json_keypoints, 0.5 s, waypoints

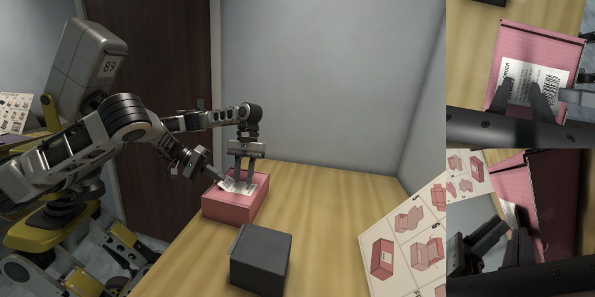R 472 55 94, 87 -13 -47, -45 14 -88, 0. L 544 36 104, -7 -30 -95, -95 30 -3, 30. Base. Camera 559 -592 436, -12 93 -34, 99 12 -1
{"right": {"points": [367.0, 70.7, 149.8, 476.3, 53.1, 102.5, 467.2, 56.0, 84.7]}, "left": {"points": [552.1, 71.5, 218.3, 520.2, 43.2, 103.4, 567.8, 28.1, 104.8]}, "base": [0.0, 0.0, 0.000]}

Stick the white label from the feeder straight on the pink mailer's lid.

{"right": {"points": [367.0, 70.9, 150.4, 476.2, 53.3, 102.9, 467.2, 56.1, 85.3]}, "left": {"points": [552.6, 72.0, 194.7, 520.9, 43.4, 79.8, 568.6, 28.4, 81.3]}, "base": [0.4, 0.1, 0.000]}
